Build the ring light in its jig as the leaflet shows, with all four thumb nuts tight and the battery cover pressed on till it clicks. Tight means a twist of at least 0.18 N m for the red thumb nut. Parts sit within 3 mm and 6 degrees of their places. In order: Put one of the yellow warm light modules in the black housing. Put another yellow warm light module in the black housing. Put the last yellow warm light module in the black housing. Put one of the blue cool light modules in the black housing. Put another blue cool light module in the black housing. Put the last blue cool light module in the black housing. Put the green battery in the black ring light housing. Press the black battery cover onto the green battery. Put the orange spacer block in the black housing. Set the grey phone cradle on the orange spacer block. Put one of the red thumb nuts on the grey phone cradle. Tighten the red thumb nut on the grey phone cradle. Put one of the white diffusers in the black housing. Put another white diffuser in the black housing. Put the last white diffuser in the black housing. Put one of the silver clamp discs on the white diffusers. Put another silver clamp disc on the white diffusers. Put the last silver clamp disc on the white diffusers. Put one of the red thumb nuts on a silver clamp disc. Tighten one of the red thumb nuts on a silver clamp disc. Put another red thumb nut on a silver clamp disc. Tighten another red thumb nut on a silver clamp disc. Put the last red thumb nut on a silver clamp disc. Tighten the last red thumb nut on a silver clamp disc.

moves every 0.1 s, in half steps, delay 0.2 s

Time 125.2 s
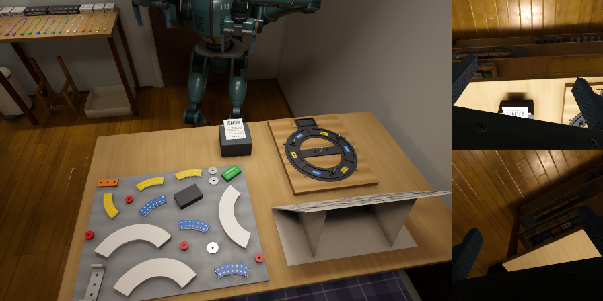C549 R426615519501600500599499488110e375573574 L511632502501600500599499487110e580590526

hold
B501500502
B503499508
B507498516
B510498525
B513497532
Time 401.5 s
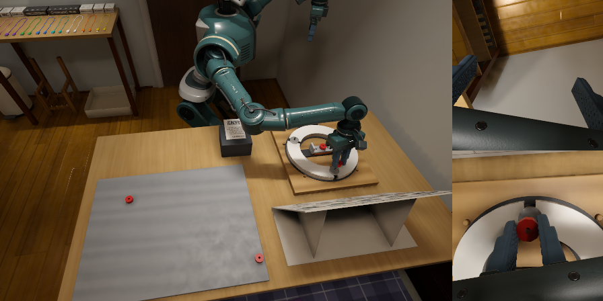C549 R599675388508597479405501468023e521637404 L596632544500600501526499597110e580592615

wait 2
R500504500
R498508499
R498512499
R498512499
R498510499
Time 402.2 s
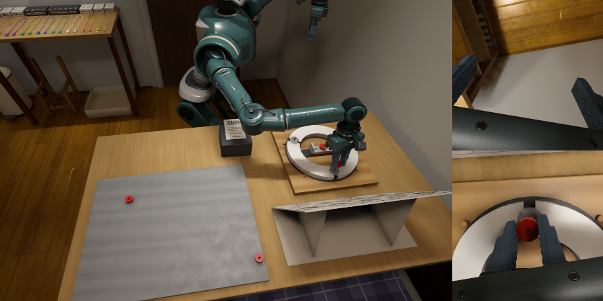C549 R599676387508598479405501468023e521638404 L596632544500600501526499597110e580592615

R500508500
R500510500
R500510500
R500510500
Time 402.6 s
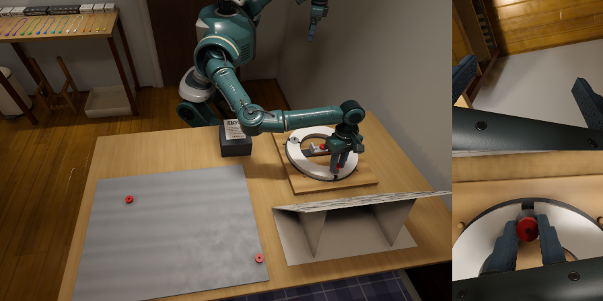C549 R598678387508598479405501468023e520639404 L596632544500600501526499597110e580592615

R500510500
hold
hold
R500500500500500500510
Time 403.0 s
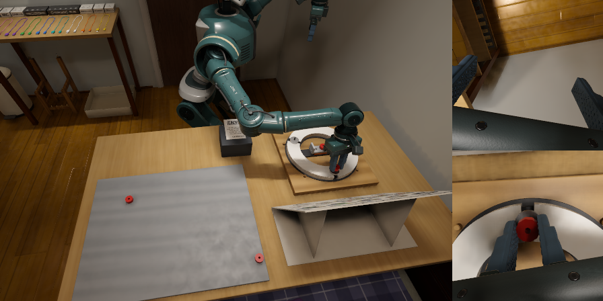C549 R598681387508598479405501468023e520639404 L596632544500600501526499597110e580592615

R500500500500500500509
hold
hold
hold
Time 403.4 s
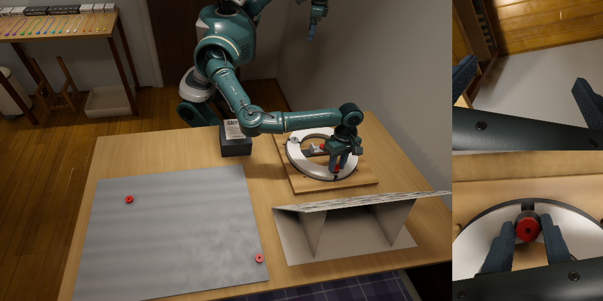C549 R598681387508598479405501468032e520640404 L596632544500600501526499597110e580592615

R500500500502482501500
R500502500503456502500
R500502500503438502500
R501500503502428504500
R501500503504420505500
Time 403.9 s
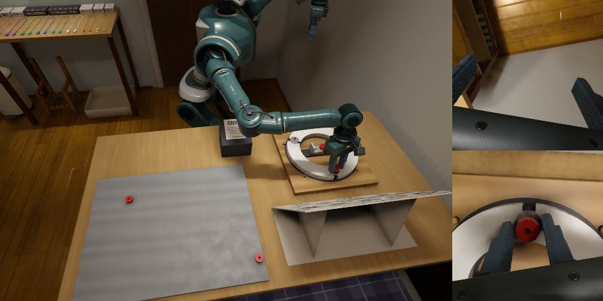C549 R598681387511598482411501454032e519639403 L596632544500600501526499597110e580592615

R502500501504412505500
R500500500503406507500
R499500502502404508500
R501500503500398507500
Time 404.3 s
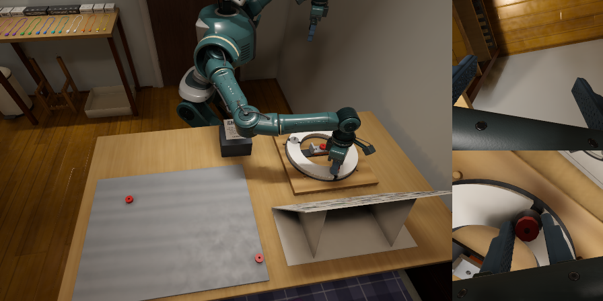C549 R599681388516598492454501411032e516639402 L596632544500600501526499597110e580592615

R499500502499396506500
R499500502499394506500
R499500502497394508500
R500502500495394504500
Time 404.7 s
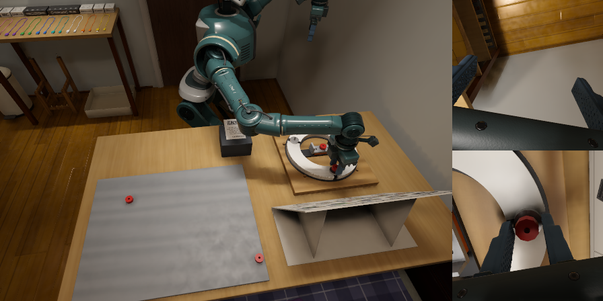C549 R598681388513599503528499404032e519637403 L596632544500600501526499597110e580592615

R500500500495394504500
R498500499495396504500
R500500500494398501500
R498500499494402501500
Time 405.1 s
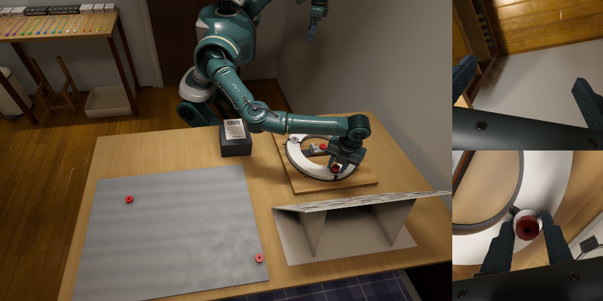C549 R598681388505600507589499455032e524636405 L596632544500600501526499597110e580592615

R498500499494406501500
R500500500496412500500
R500500500497416498500
R500500500498426499500
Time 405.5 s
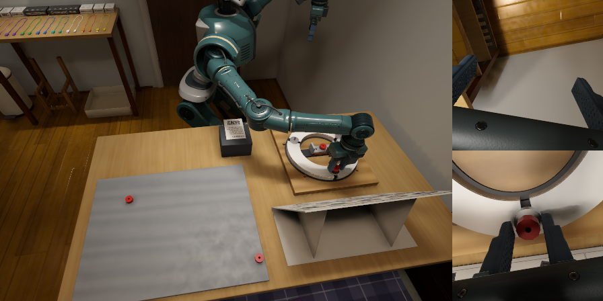C549 R598681388500600504596499527032e526635406 L596632544500600501526499597110e580592615

R500500500498432499500
R500502500498452499500
R500502500498480499500
R500500500
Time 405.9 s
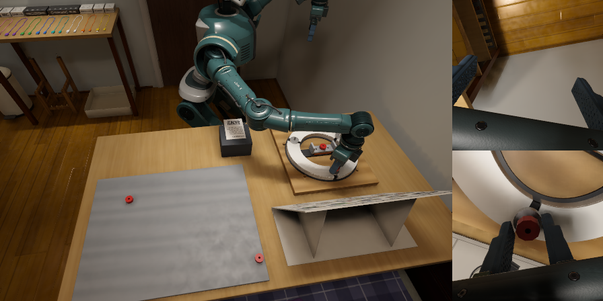C549 R598681388501600501565499576032e525634406 L596632544500600501526499597110e580592615

hold
hold
hold
R500500500500500500468
hold
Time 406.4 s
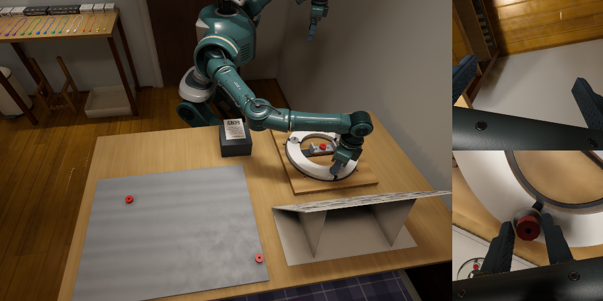C549 R598681388501600500557499582032e525634406 L596632544500600501526499597110e580592615

hold
hold
R500500500500506500500
R500500500500528500500
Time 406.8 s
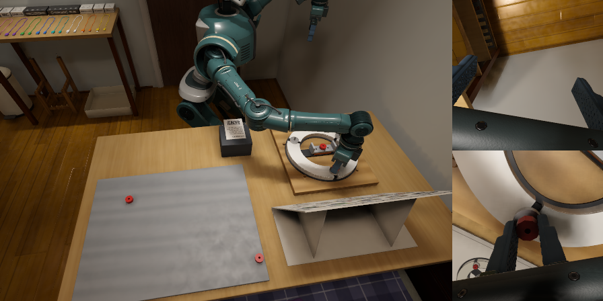C549 R598681388501600500557499582023e525634406 L596632544500600501526499597110e580592615

R500500500500552500500
R500500500500580500500
R500500500500602500500
R500500500500610500500
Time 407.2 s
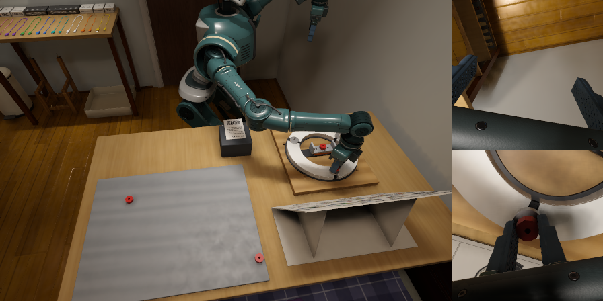C549 R598681388501600501579499562023e525634406 L596632544500600501526499597110e580592615

R500500500500612500500
R500500500500612500500
R500500500500612500500
R500500500500612500500
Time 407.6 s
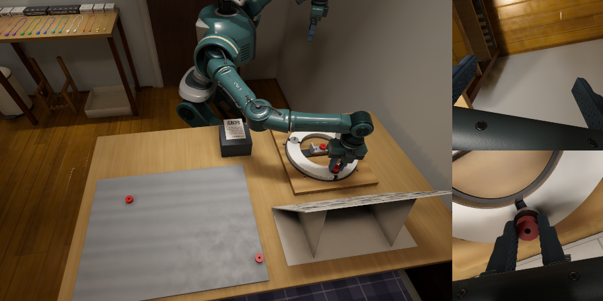C549 R598681388501600501598499482023e525635406 L596632544500600501526499597110e580592615

R500500500498612499500
R500500500498612499500
R500500500500612500500
R500500500500614500500
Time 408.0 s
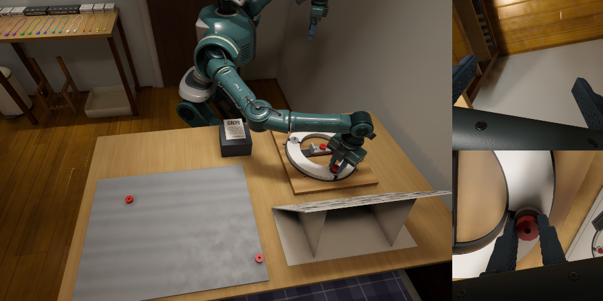C549 R598681388501600501552500414023e525636406 L596632544500600501526499597110e580592615

R500500500498614499500
R500500500500612500500
R500500500500612500500
R500500500500612500500
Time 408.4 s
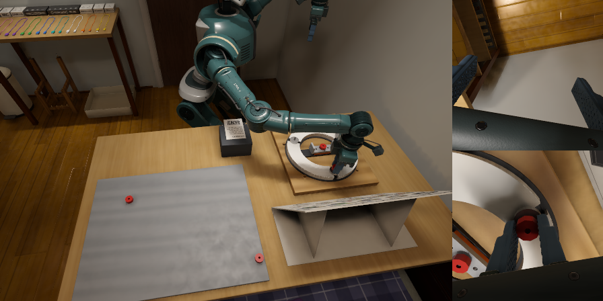C549 R598681388501600501468501405023e525637406 L596632544500600501526499597110e580592615

R500500500500612500500
R500500500500612500500
R500500500500612500500
R500500500500612500500
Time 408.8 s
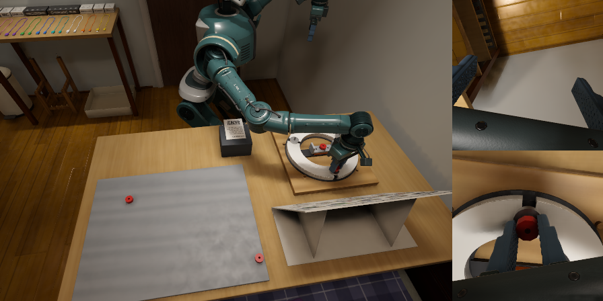C549 R598681388501600501407501462023e526638407 L596632544500600501526499597110e580592615

R500500500500612500500
R500500500500612500500
R500500500500612500500
R500500500500612500500
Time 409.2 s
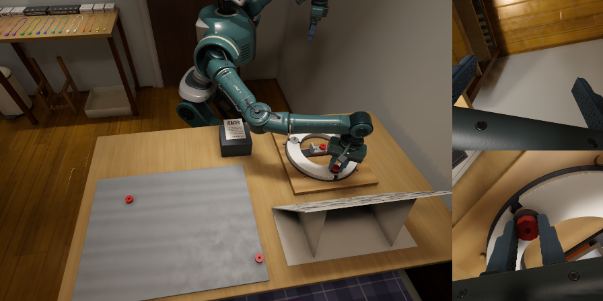C549 R598681388501600501411501546023e526639407 L596632544500600501526499597110e580592615

R500500500500608500500
R500500500500586500500
R500500500500560500500
R500500500500530500500
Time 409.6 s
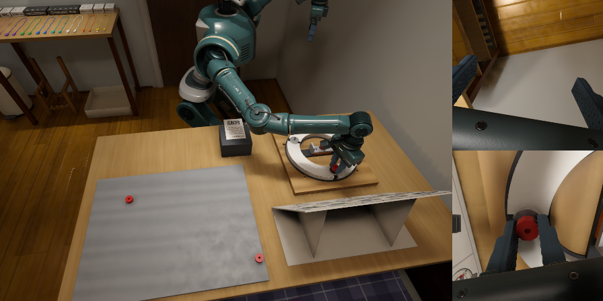C549 R598681388501600501472499596023e526640407 L596632544500600501526499597110e580592615

R500500500500508500500
hold
hold
R500500500500476500510
R500498500500448500509
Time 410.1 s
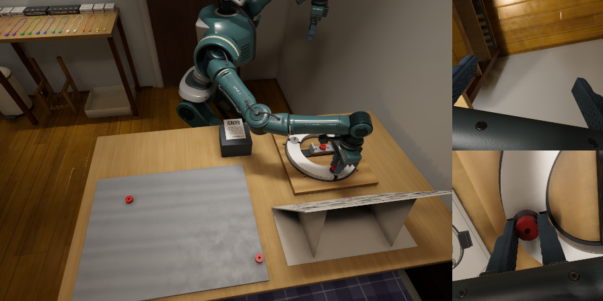C549 R598681388501600501492499600023e526641407 L596632544500600501526499597110e580592615

R500498500500420500500
R500500500500398500500
R500500500500390500500
R500500500500386500500
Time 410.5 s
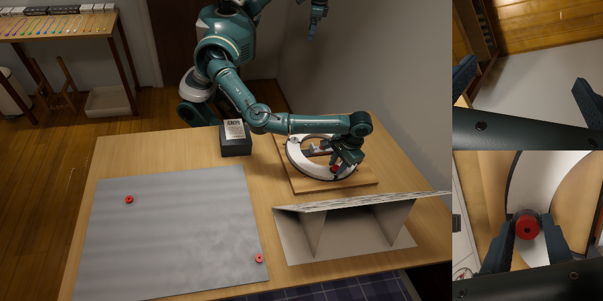C549 R598681388501600501456500590032e526640407 L596632544500600501526499597110e580592615

R500500500500386500500
R500500500500388500500
R500500500500386500500
R500500500500386500500
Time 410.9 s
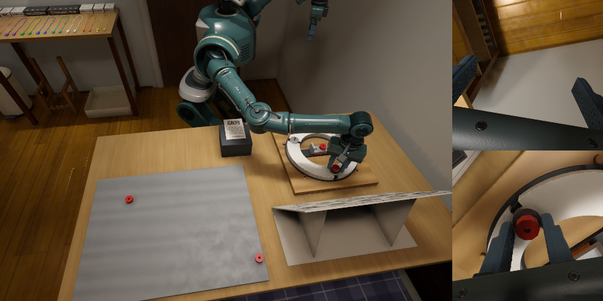C549 R598681388501600501403501526032e526639407 L596632544500600501526499597110e580592615

R500500500500386500500
R500500500500386500500
R500500500500386500500
R500500500500386500500
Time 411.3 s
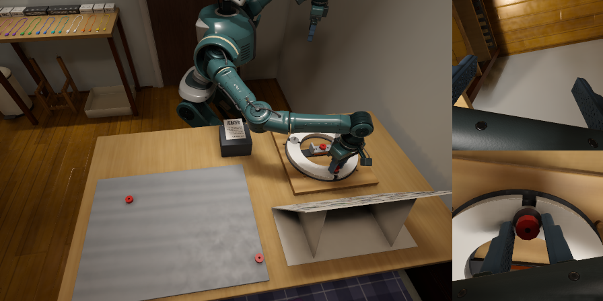C549 R598681388501600501418501443032e526637407 L596632544500600501526499597110e580592615

R500500500501386498500
R500500500501388498500
R500500500500386500500
R500500500500386500500
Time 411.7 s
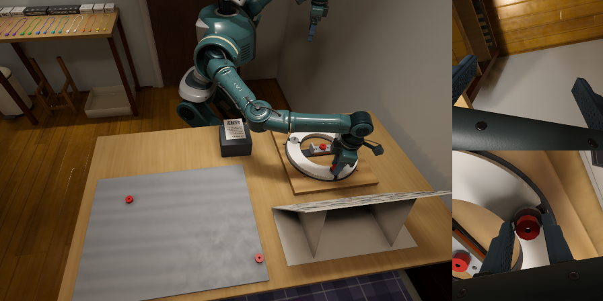C549 R598681388501600501491501400032e525636406 L596632544500600501526499597110e580592615

R500500500500388500500
R498500499500388500500
R500500500500388500500
R500500500500386500500
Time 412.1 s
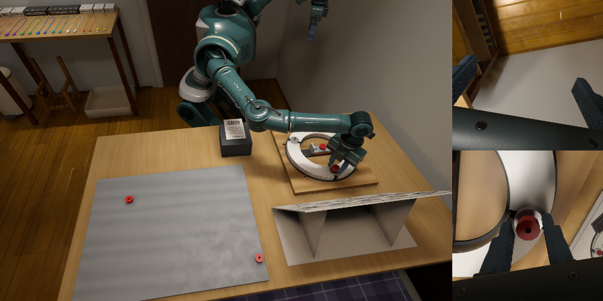C549 R598681388501600501571500429032e525635406 L596632544500600501526499597110e580592615

R500500500500388500500
R500500500500386500500
R500500500500386500500
R500500500500390500500
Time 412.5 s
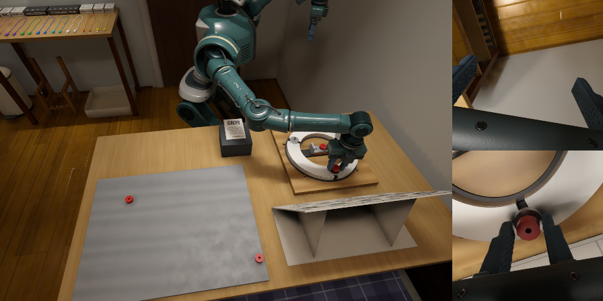C549 R598681388501600501600499508032e525635406 L596632544500600501526499597110e580592615

R500500500500412500500
R500500500500436500500
R500500500500464500500
hold
